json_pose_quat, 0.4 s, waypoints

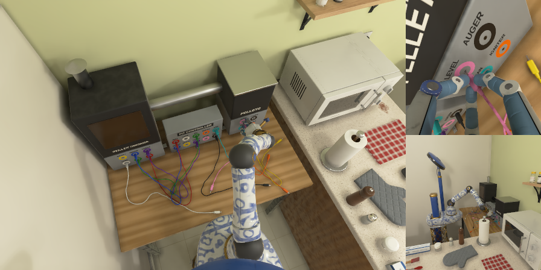R 639 -268 125, 76 1 -64, -64 0 -76, 10, tips 0 -16 147, 12 2 146, -11 3 146. Base. Camera 9 180 1335, 47 -15 -87, -32 -95 -1
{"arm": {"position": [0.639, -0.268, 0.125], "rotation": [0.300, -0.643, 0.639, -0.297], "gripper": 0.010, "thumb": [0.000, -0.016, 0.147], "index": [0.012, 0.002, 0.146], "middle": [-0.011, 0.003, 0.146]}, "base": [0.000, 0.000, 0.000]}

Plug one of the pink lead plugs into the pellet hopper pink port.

{"arm": {"position": [0.649, -0.268, 0.126], "rotation": [0.305, -0.643, 0.638, -0.293], "gripper": 0.000, "thumb": [0.000, -0.015, 0.147], "index": [-0.004, 0.001, 0.138], "middle": [0.005, 0.001, 0.138]}}
